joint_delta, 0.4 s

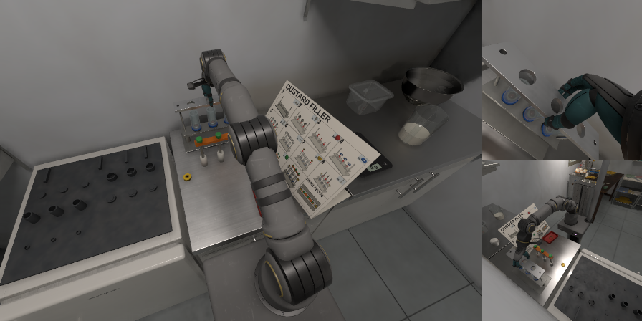R joints -4 51 -8 43 5 50 -1, 700 21 210, -1 -2 -100, 100 0 -1, 48, tips 13 7 105, 20 68 105, 5 68 105. Torso joints 594. Base. Head -19 52. Camera 13 134 690, 59 -21 -78, -33 -94 0

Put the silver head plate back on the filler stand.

R499526496481498490511485t501526496i499487498m500487497 B500500500
